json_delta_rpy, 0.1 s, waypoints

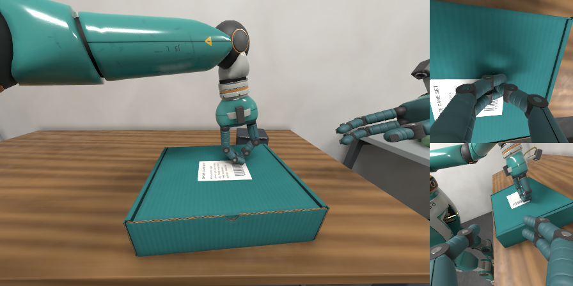R 427 -257 991, -6 94 -35, 94 -7 -34, 65, tips 0 -42 145, 12 41 147, -12 41 146. L 512 -66 899, 3 -18 -98, 7 -98 18, 0, tips 0 -1 142, 12 0 145, -12 -2 144. Base. Head 0 24. Camera 201 0 1075, 91 0 -40, 0 -100 0

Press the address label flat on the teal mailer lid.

{"right": {"position": {"x": 0.0, "y": -0.1, "z": -0.1}, "thumb": {"thumb_x": 0.0, "thumb_y": -0.3, "thumb_z": 0.0}, "index": {"index_x": 0.0, "index_y": 0.0, "index_z": -0.1}, "middle": {"middle_x": 0.0, "middle_y": 0.0, "middle_z": -0.1}}, "left": {"position": {"x": -12.0, "y": 0.0, "z": -3.0}, "rotation": {"roll": 0.0, "pitch": -0.3, "yaw": -0.5}, "thumb": {"thumb_x": 0.0, "thumb_y": -16.2, "thumb_z": -10.1}, "index": {"index_x": 0.0, "index_y": 13.9, "index_z": -7.4}, "middle": {"middle_x": 0.0, "middle_y": 12.4, "middle_z": -6.8}}, "base": {"forward": 0.2, "left": 0.0, "turn_left": 0.0}, "head": {"pan": 0.0, "tilt": -0.2}}
